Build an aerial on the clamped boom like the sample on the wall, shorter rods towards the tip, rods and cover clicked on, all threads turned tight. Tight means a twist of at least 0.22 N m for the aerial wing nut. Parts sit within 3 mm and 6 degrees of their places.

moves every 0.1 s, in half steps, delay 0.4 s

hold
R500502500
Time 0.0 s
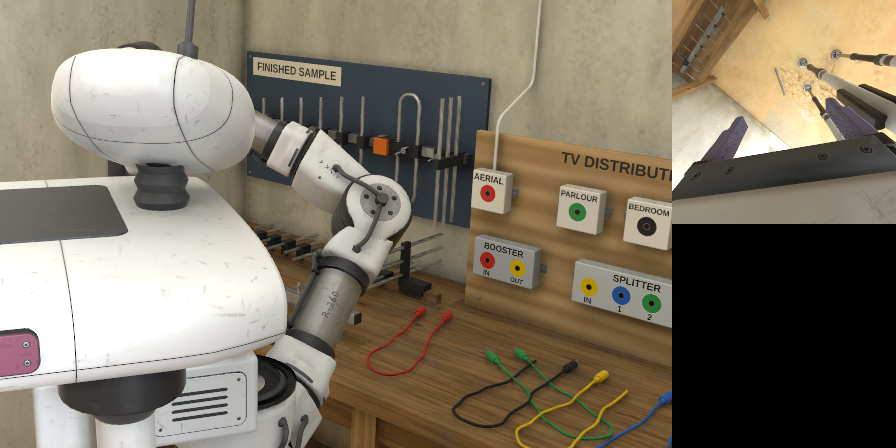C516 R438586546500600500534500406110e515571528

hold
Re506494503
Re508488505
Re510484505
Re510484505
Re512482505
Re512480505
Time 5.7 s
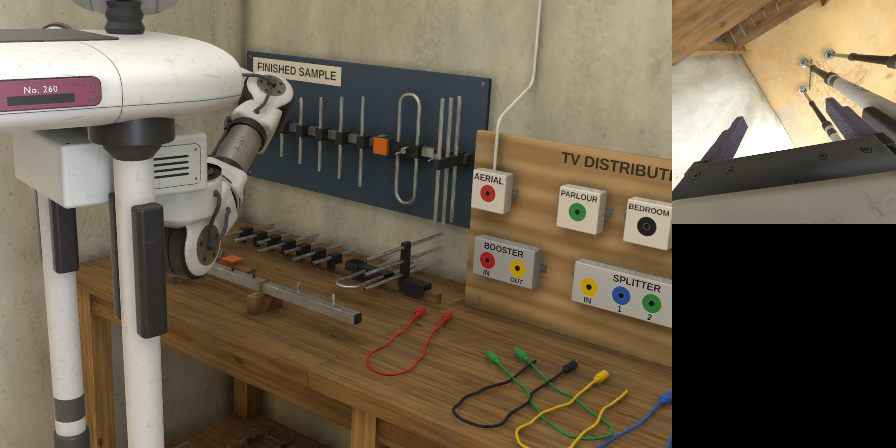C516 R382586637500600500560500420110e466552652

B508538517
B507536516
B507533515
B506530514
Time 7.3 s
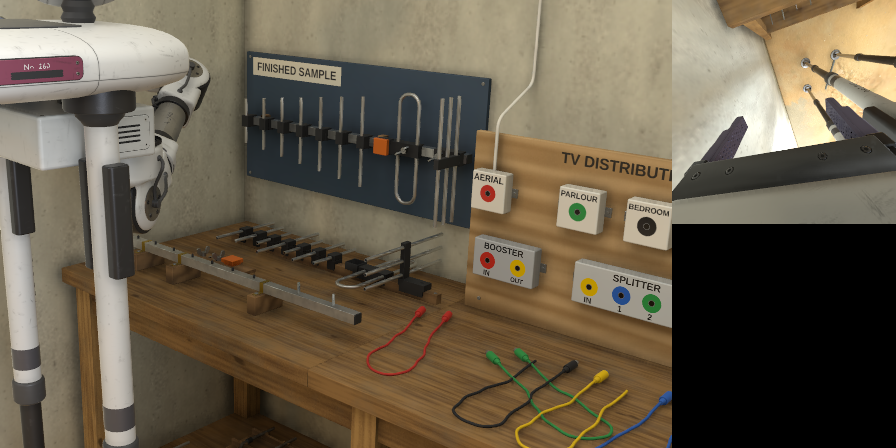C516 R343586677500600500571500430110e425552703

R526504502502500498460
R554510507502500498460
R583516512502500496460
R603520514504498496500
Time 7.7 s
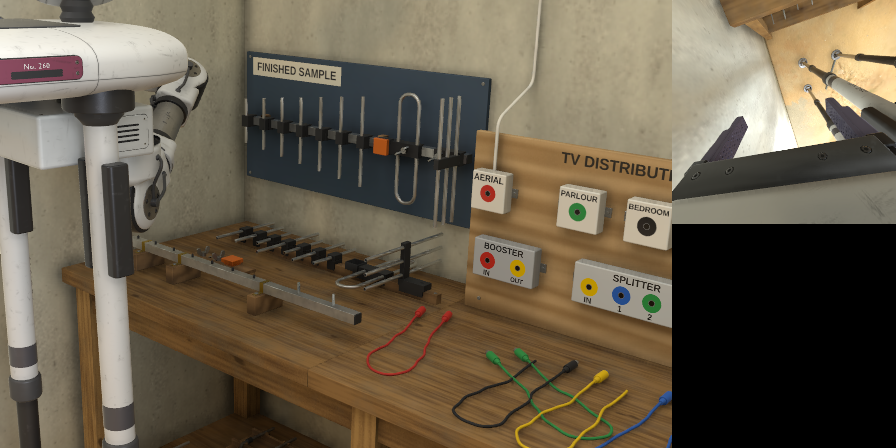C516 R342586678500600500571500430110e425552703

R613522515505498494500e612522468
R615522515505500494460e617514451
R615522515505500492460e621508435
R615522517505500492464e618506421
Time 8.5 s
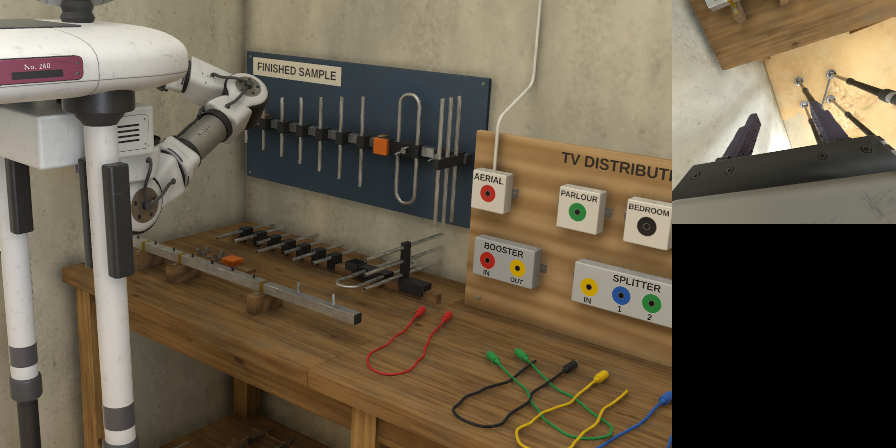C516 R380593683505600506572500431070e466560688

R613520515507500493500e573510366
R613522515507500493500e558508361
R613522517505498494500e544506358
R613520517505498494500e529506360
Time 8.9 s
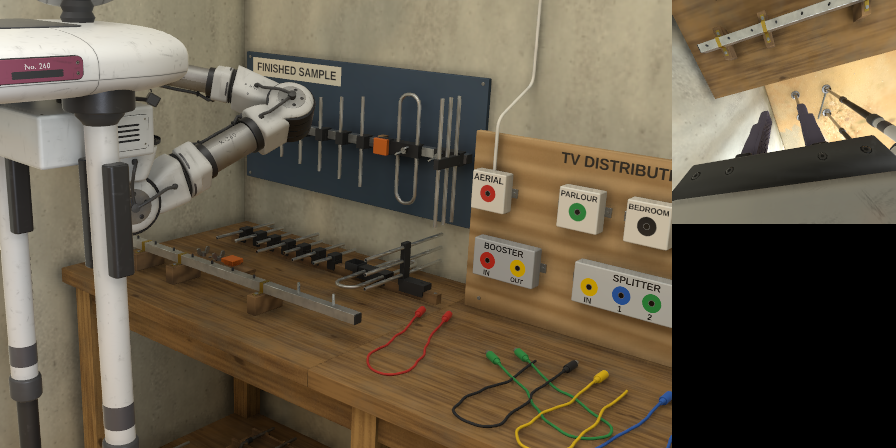C516 R404598686508599509572500431035e488561662

R613520517507500495500e520518377
R613522517507500495500e511520389
R613522517507500495500e501518402
R615520517505500494500e504532416
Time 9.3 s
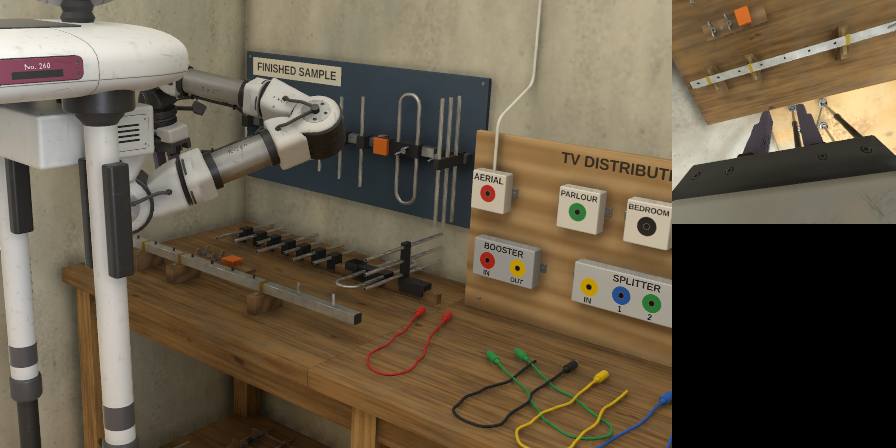C516 R428602689512598513573500432035e498563633

R615520517505498494500
R615522519507498495500
R613522519507500493500
R613520519507500493500
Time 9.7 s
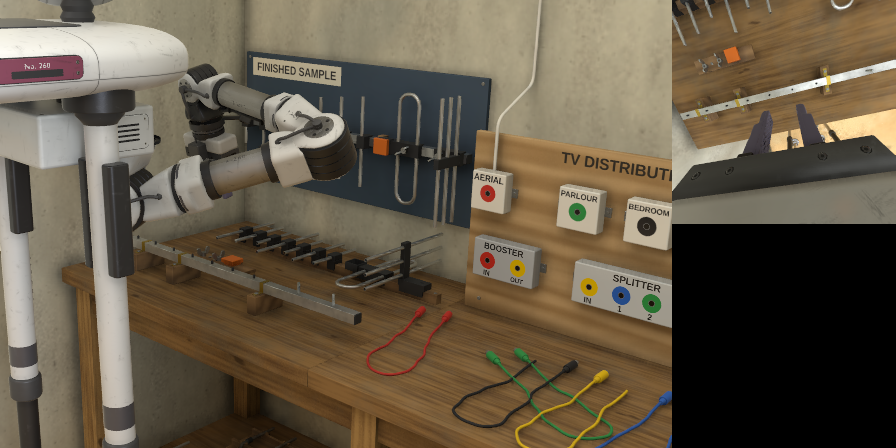C516 R452607692516597517573500432035e499569612

R613520519507500495500
R615522519507500495500
R615522519505500494500
R613522521505498494500
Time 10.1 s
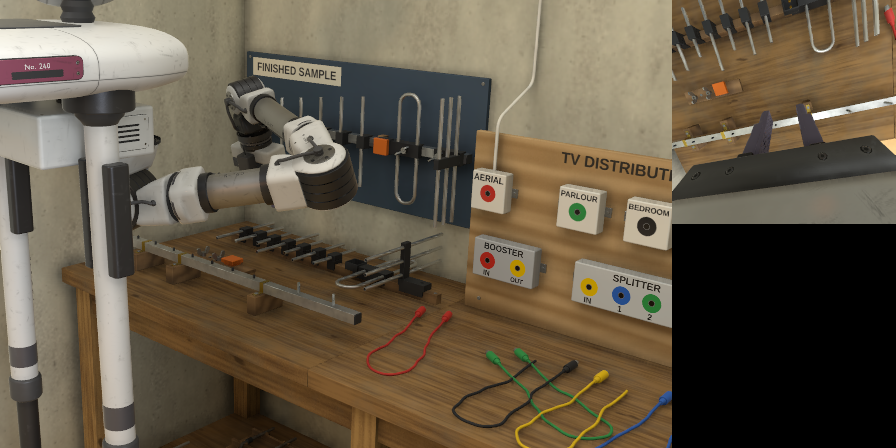C516 R477612695519596521574500432035e499578602

R613520521507500495500
R615522521507500495500
R615522521507500495500
R613522521507500495500
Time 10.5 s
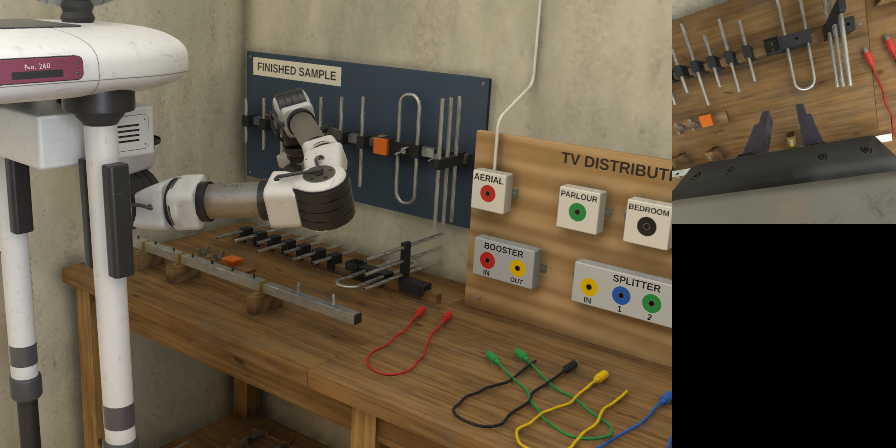C516 R501616698522594524574500433035e499585598

R603524520507500495500
R591528517505498494500
R565534514
R539536512502500496500
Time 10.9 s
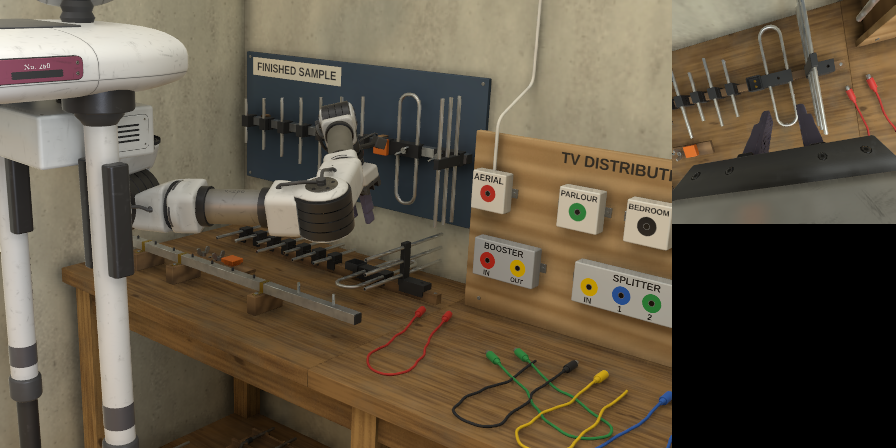C516 R525621702525593528574500433035e500589599

R515524509e501520506
Re501514506
R500500502
hold
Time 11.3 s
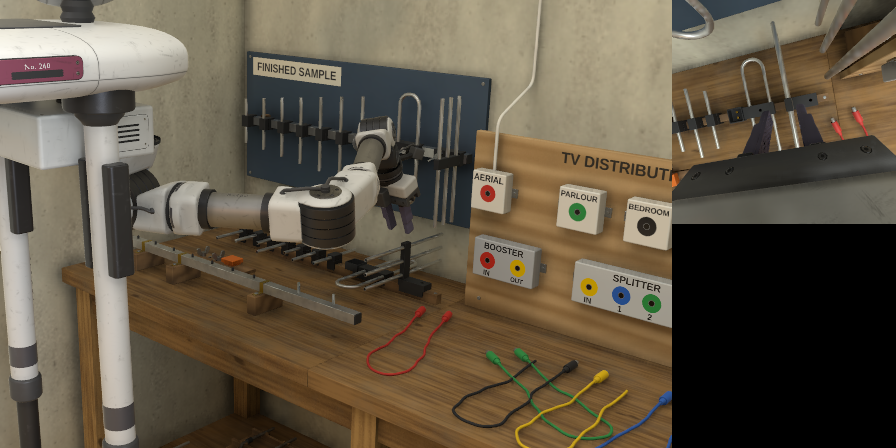C516 R543627704527591531575500434035e500593602

R500502502
R502514502
R504526502502502502500
R504532502
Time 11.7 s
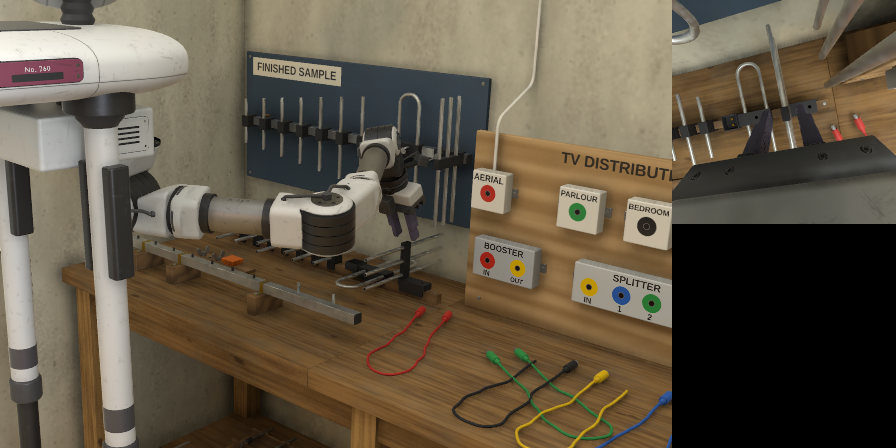C516 R544629704528591531575499434035e501595602

R500532500
R498532500
R500528500500500500466
R500518500
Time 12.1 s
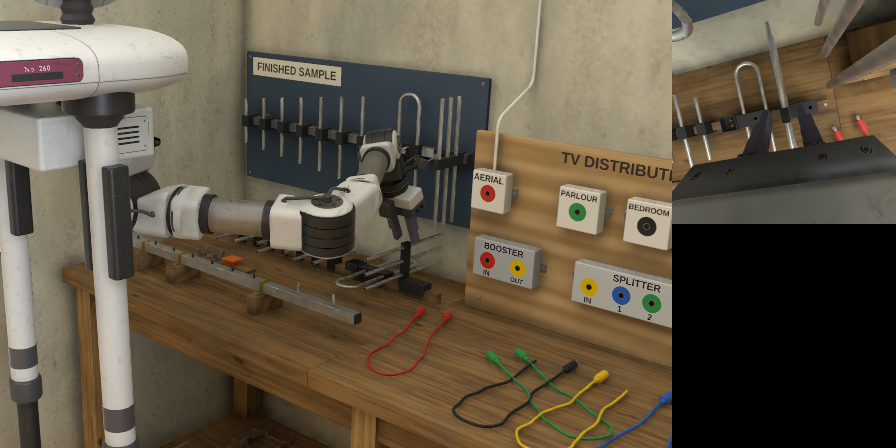C516 R544633705528591532574501433035e501597602

R500510500
hold
hold
hold
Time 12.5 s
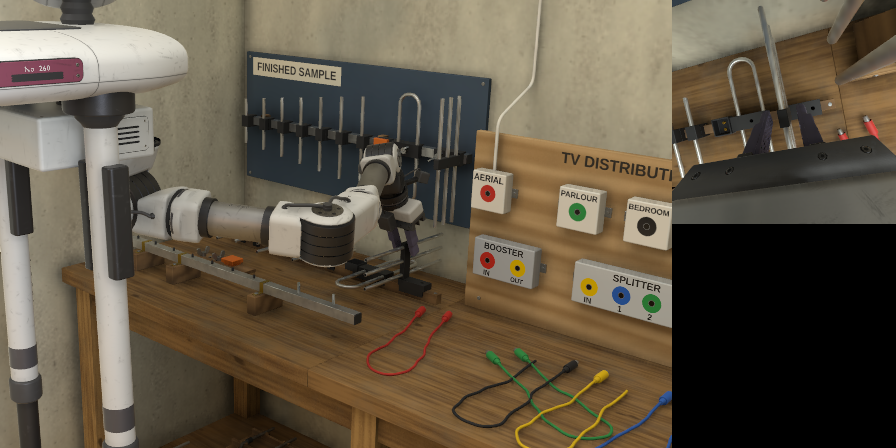C516 R544639705528591532574501433035e500600602

hold
hold
R500480500
R496460496
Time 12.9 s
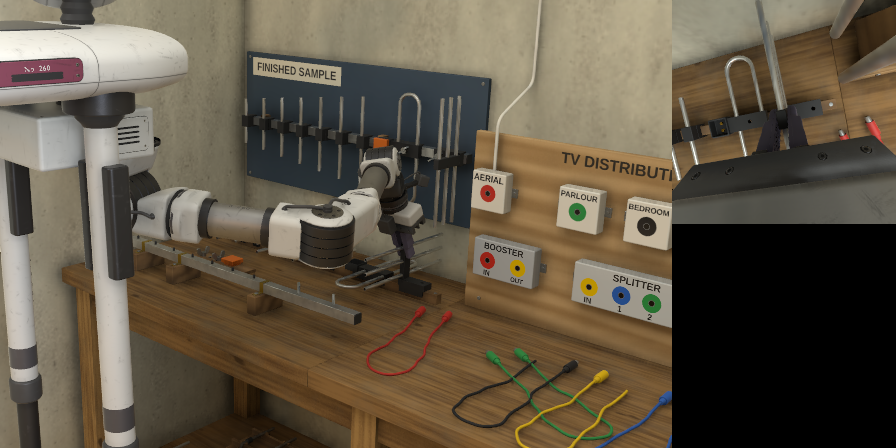C516 R544640705528591532574501433012e500600602

R480458476
R462468456
R444476436
R435478425e471504423
R437472426500502500500
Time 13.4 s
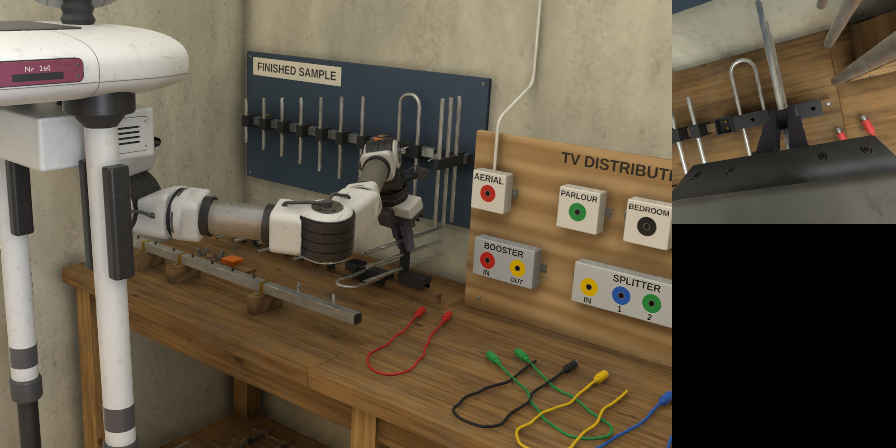C516 R543634703528591532574501433012e500597600

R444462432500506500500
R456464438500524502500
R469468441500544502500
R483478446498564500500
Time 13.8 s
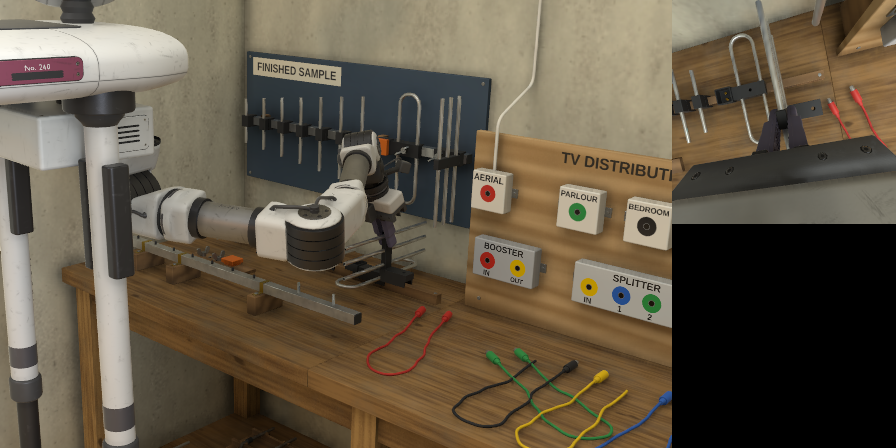C516 R530628689529590532574500432012e494596585

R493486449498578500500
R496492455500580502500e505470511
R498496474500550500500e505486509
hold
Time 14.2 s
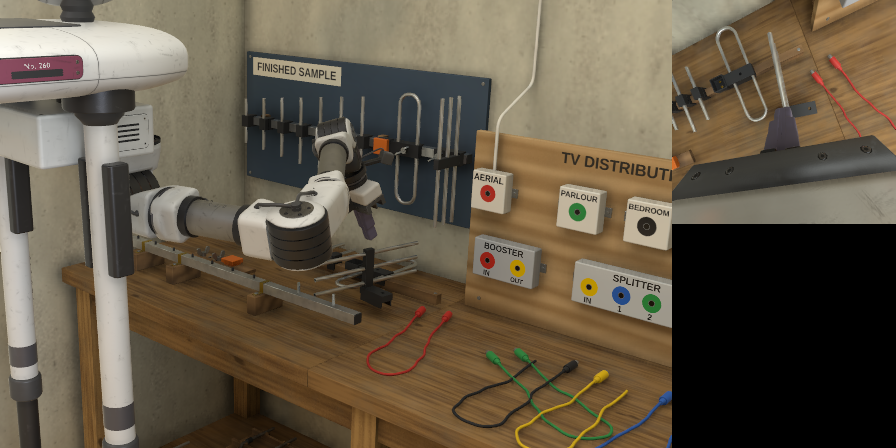C516 R523622676536590522551500414000e490590577

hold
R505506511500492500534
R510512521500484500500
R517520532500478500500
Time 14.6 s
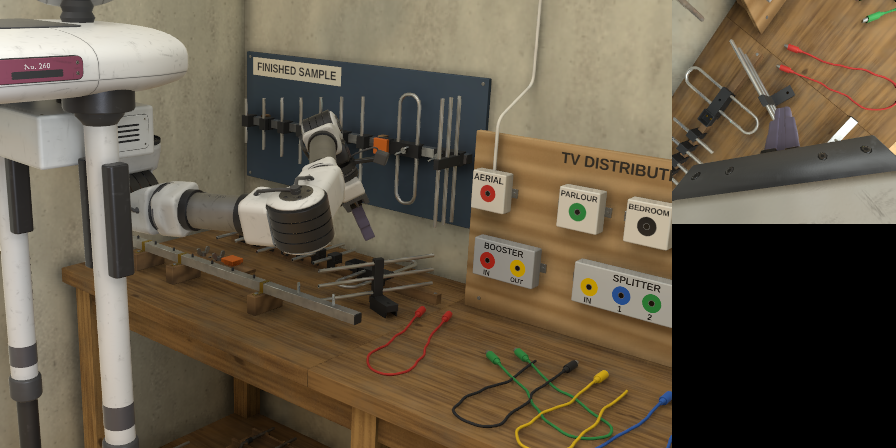C516 R522620670542590507516500401000e491586578

R521524536500474500500
R520530538500472500500
R517532536500472500500
R511532527500480500500
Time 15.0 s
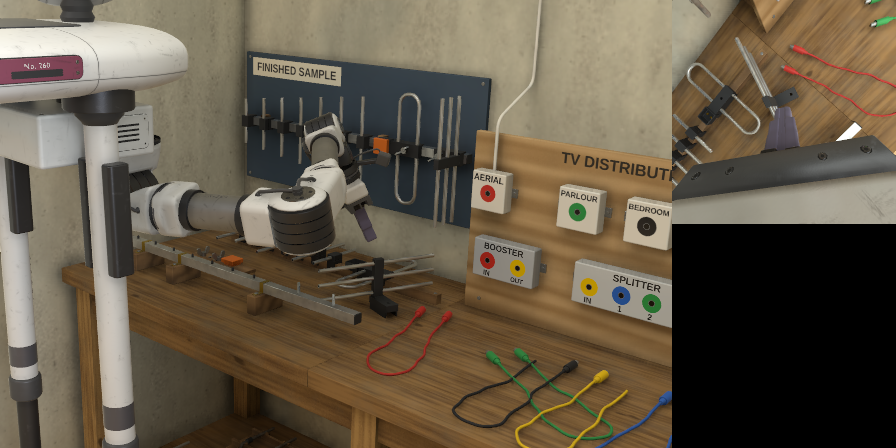C516 R524623674541590511526500403006e492588580

R508528517500488500500
R503516506
hold
hold
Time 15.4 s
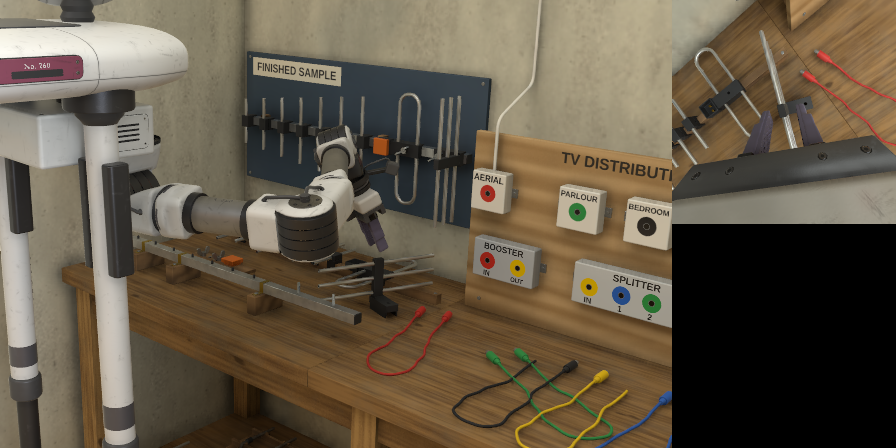C516 R528629681538591518543500410034e494592583

R500500500
R500502500
R500514500
R500526500
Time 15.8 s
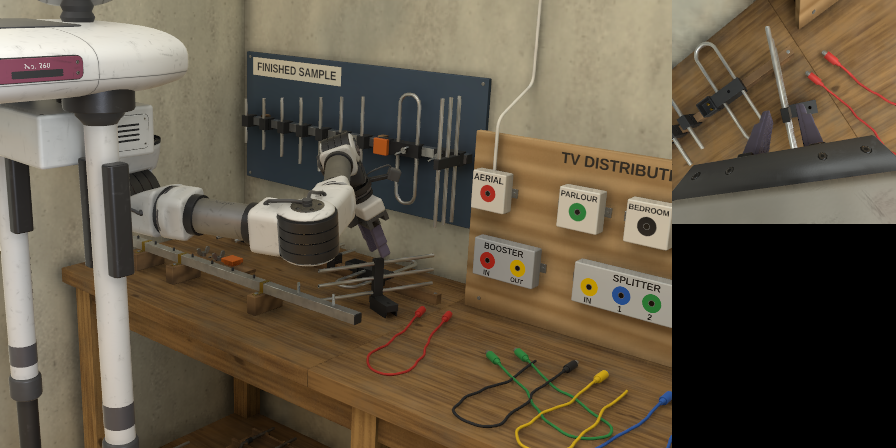C516 R529631682538591519545500411034e494593583

R502532500e498524496
R500534500
R500532500
R500528500500500500466
R500518500
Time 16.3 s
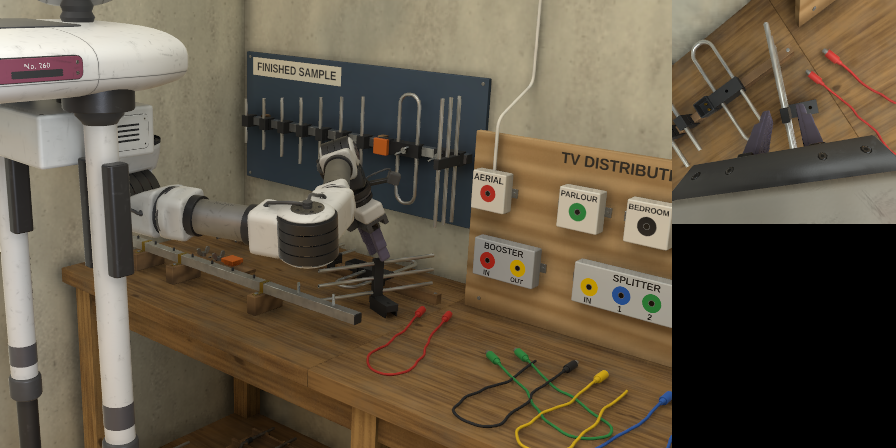C516 R529635682538591519545500411034e494596583

R500508500
R500502500
hold
hold
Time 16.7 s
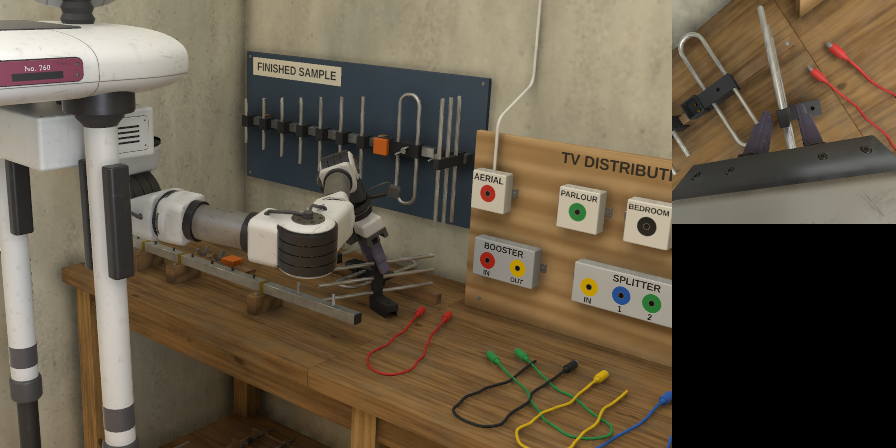C516 R529642682538591519545500411034e493599583

hold
hold
hold
R500476498
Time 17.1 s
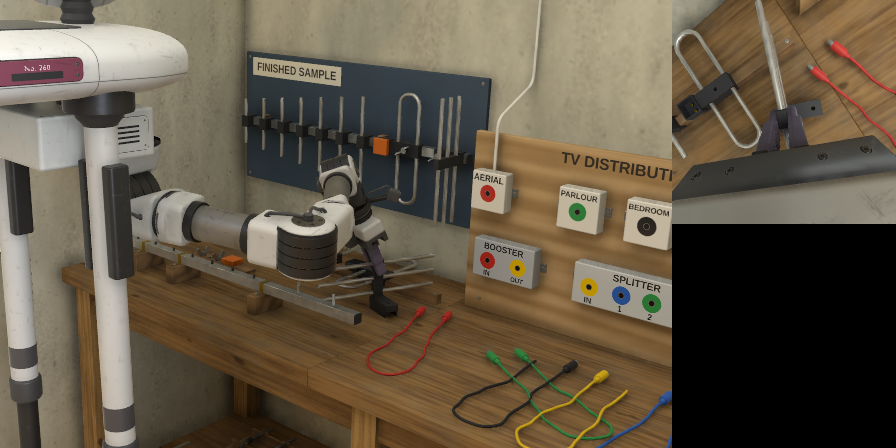C516 R529642682538591519545500411012e493599582

R500454496500504500500
R499444490500516500500
R498446482500530500500
R495456469500550500500e505472511
R492468457500566500500e505476511
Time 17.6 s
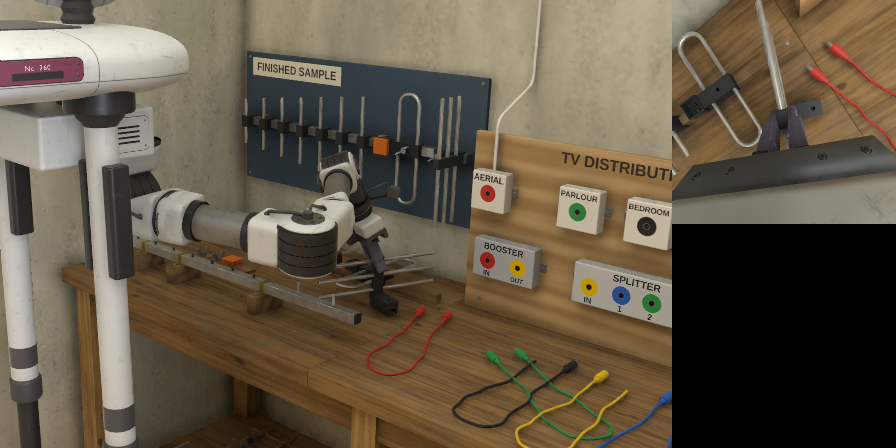C516 R529637682538591519544500410012e493596582

R489476451500578500500e503446512
R487478447498584500500e495398512
R487478445498586500500e487378515
R485478444500588500500e487410513
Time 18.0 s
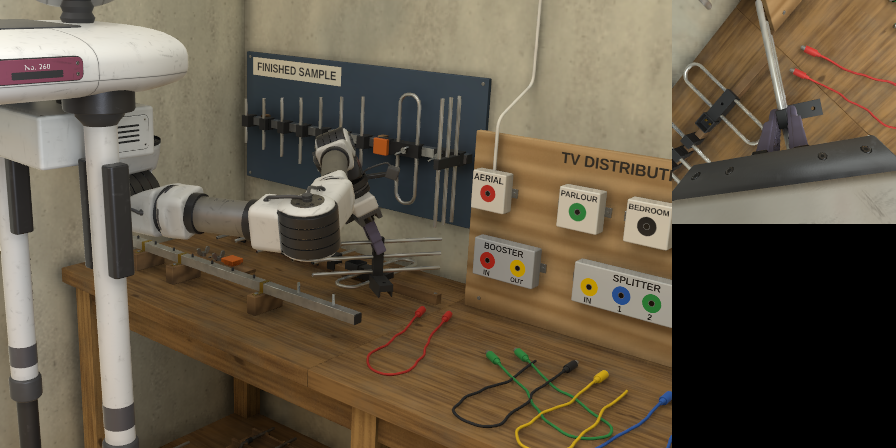C516 R528628675542591505511500401012e494590584

R483478444500588500500e487432513
R483480446500588502500e487444511
R481478448500588500500
R479478450500588500500
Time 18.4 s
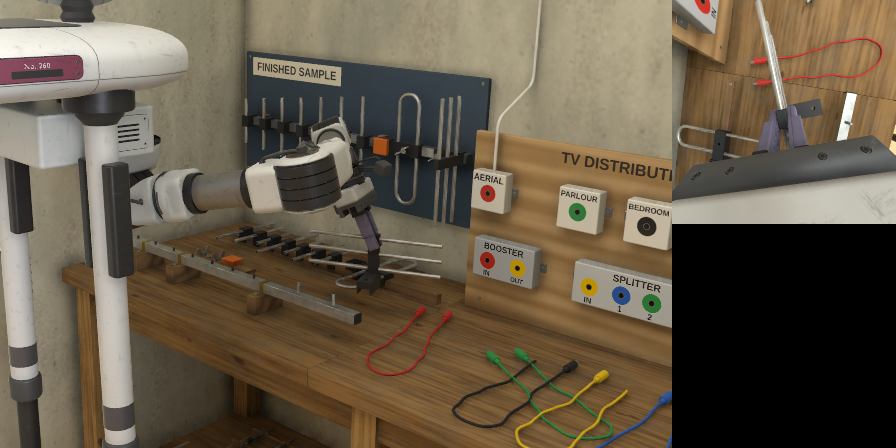C516 R525623664537590479451500413012e492570587

R481478450500586500500
R481478450500586500500
R478478452498588500500
R478478456498586500500
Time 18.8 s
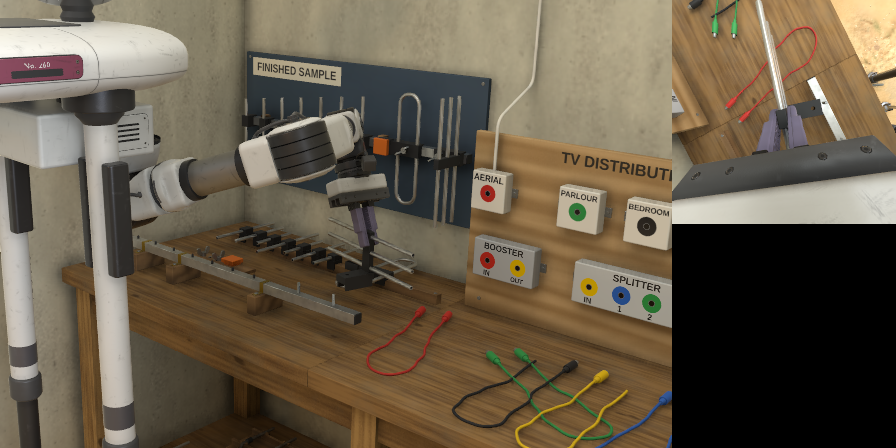C516 R520619653517591462408500460012e490561588

R480482460500582500500
R481490464500574500500
R485506470500560500500
R490522479500544500500
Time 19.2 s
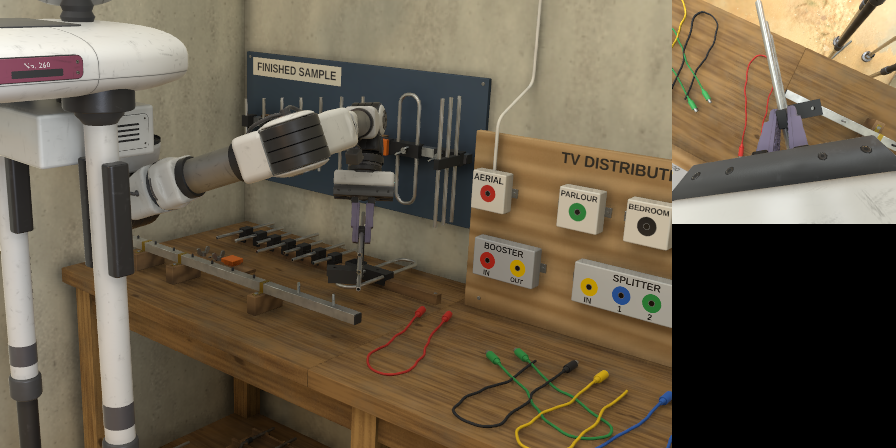C516 R516614643491591459402500522012e487558584

R495538489500526500500
R498542496
R498530500500502500500
hold
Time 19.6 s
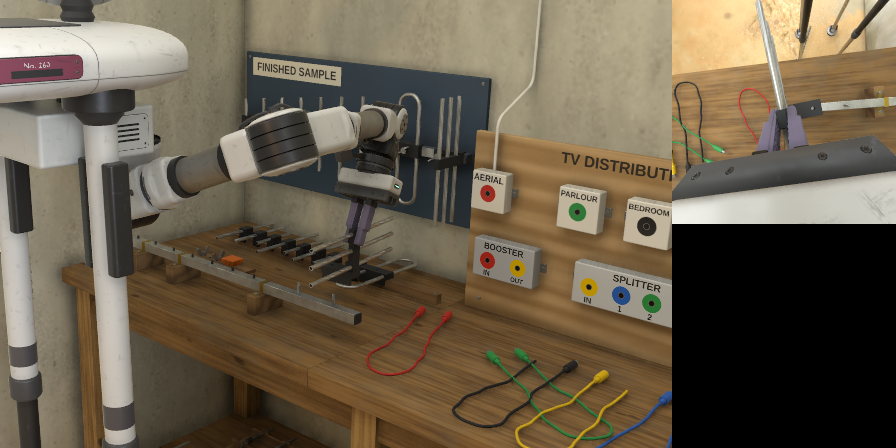C516 R512615637473591467422500563012e483558578

hold
hold
R504510502
R508520503
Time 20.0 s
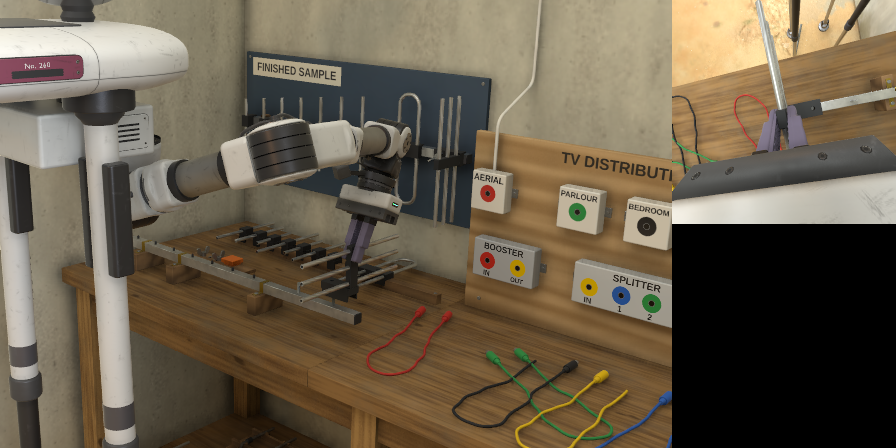C516 R512621636472591469425500567012e484561577

R508524503
R504526502
R500528500
R500530500
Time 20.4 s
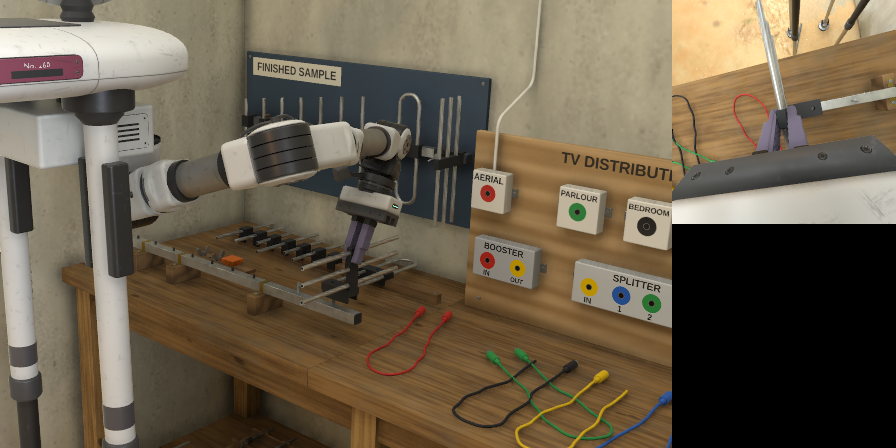C516 R513623636472591469425500566012e485562577

R500520500
hold
hold
R500502500500500500512
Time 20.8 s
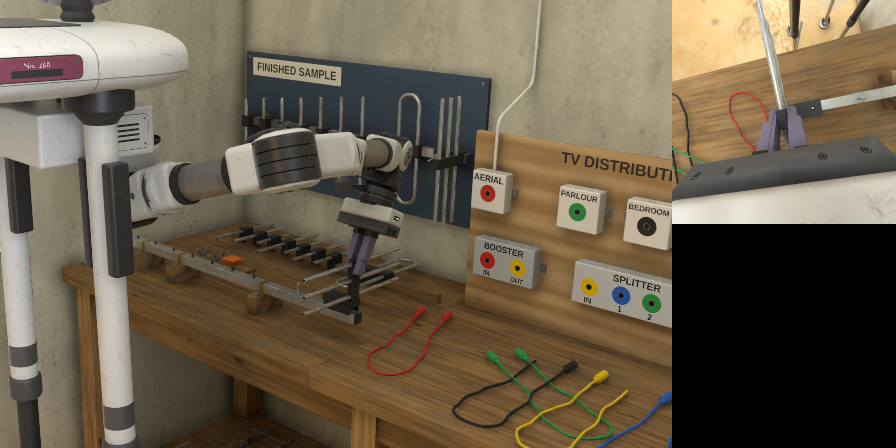C516 R513629636472591468425500566012e486565578

hold
hold
hold
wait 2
R500486500
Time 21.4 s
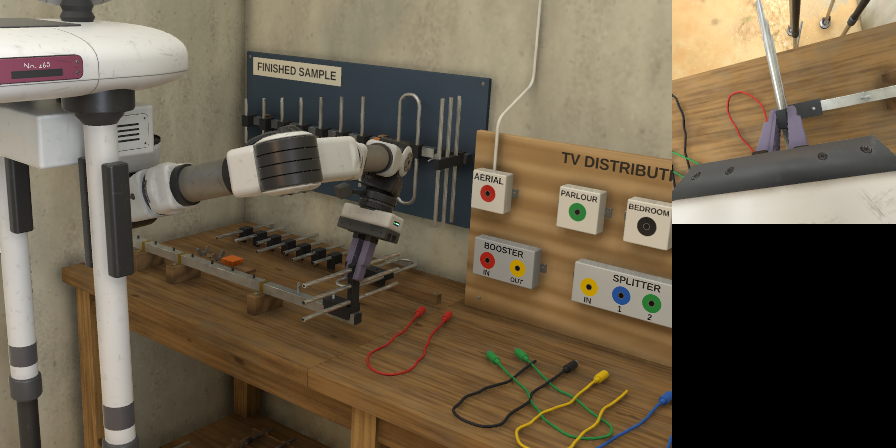C516 R513630637472591468425500566015e486565578

R500464500
R500444502
R502434502500496500500
R505442511500486500540
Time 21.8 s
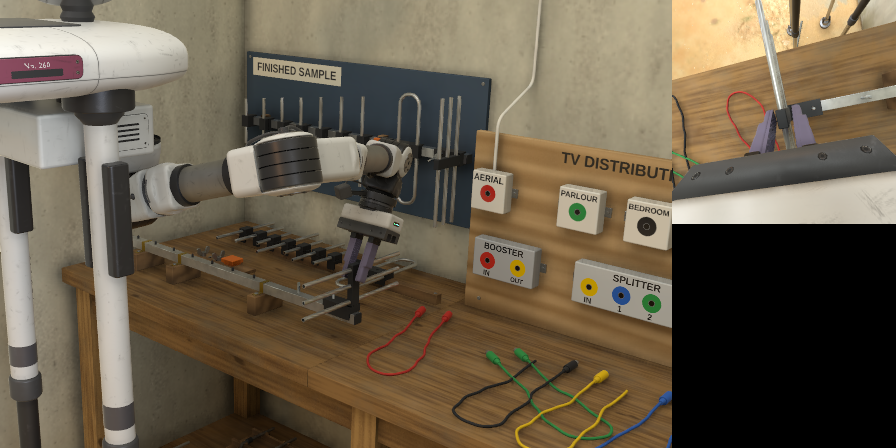C516 R513629637472591468425500566024e486565578

R510462525500472498540
R514486542502454498540
R519506556504438498540
R522520566504428500540
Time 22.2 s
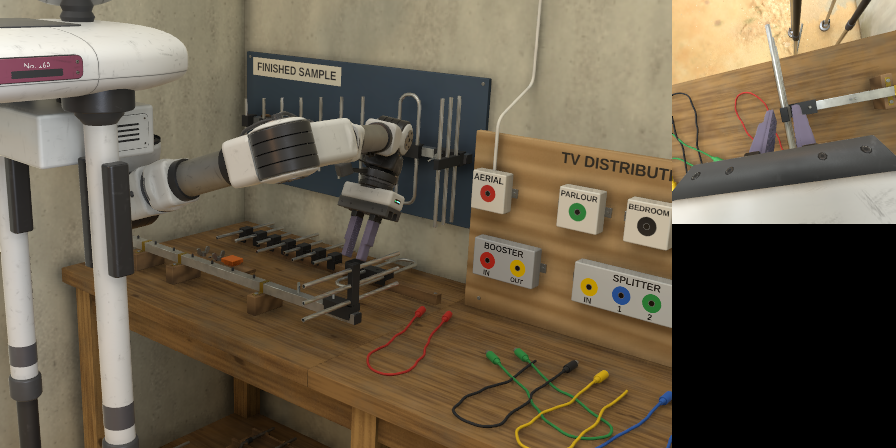C516 R514617637473591467422500563024e484559579

R525526573504420500534
R525528577504416498500
R524528581506416499500
R524528581506416501500
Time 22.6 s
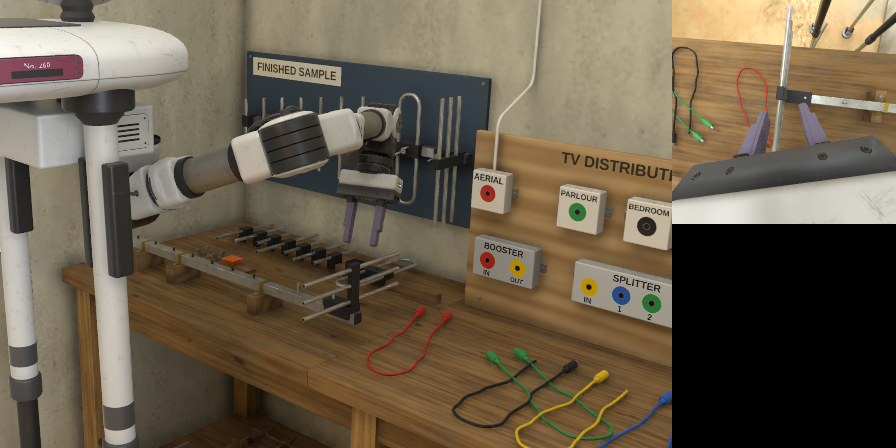C516 R517617649489592462403500526056e490560588

R524528581504416502500
R522528582504416502500
R522528584506416503500
R522528584506416505500
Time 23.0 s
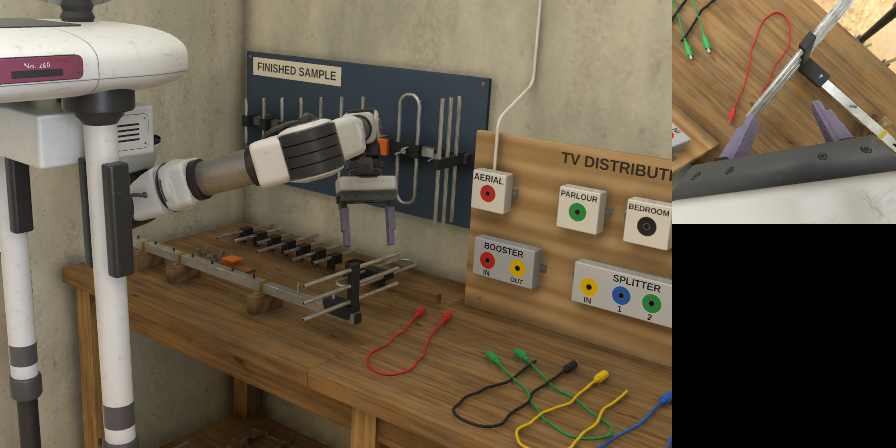C516 R523623665513593465406500465076e495565598

R520528584504416504500
R518528584502416504500
R516528584502416504500
R516528584502416504500
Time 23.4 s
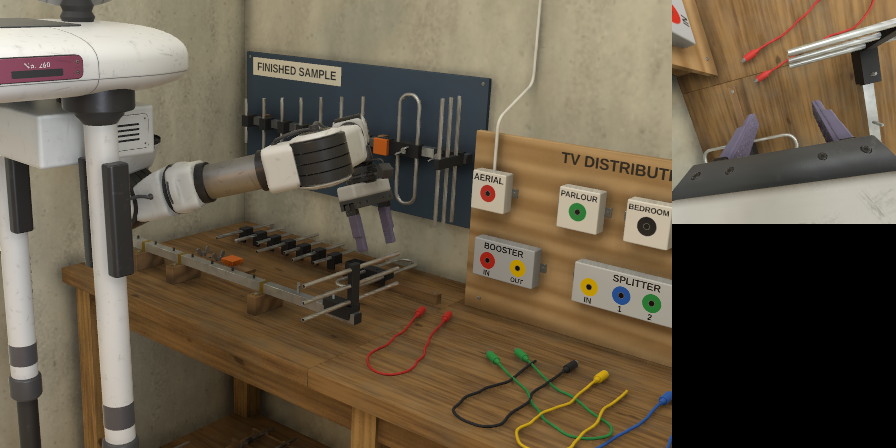C516 R528629683527594481444500417076e498569605

R516528584502416504500
R516528582500418504500
R514528580500418504500
R511528571500426504500
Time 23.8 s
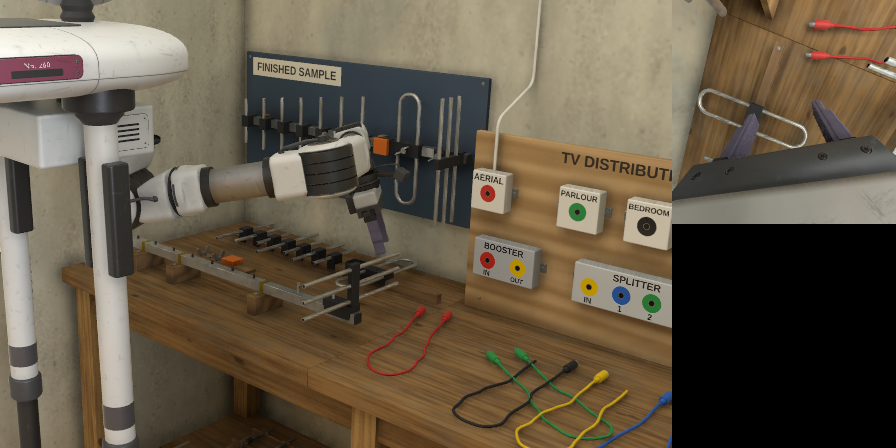C516 R532635701530595500502500400076e501575612

R510528559498438502500
R506530543498454502500
R503534526500472500500
R503528514500486500500
